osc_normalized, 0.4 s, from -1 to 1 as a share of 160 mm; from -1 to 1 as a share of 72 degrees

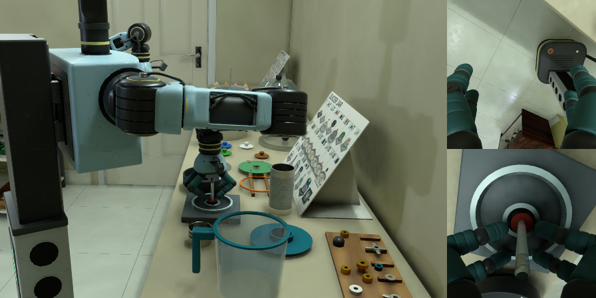R 324 -39 27, -1 -5 -100, -98 18 0, 24, tips 19 -20 109, 19 20 109, -19 20 109, -19 -20 109. L 293 388 218, 0 0 -100, 0 -100 0, 112, tips 19 66 131, 19 -66 131, -19 -66 131, -19 66 131. Base. Camera -199 -992 521, 48 82 -31, 87 -50 2

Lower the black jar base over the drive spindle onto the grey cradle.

[-0.001, -0.008, 0.348, 0.000, 0.000, 0.000, 0.57, 0.000, 0.000, 0.000, 0.000, 0.000, 0.000, 0.000, 0.000, 0.000, 0.000, 0.000, 0.000, 0.151, -0.350, -0.159, 0.001, 0.002, 0.189, -0.38, 0.000, -0.097, -0.001, 0.000, 0.088, 0.000, 0.000, 0.088, 0.000, 0.000, -0.088, 0.000, 0.000, 0.000, 0.000]
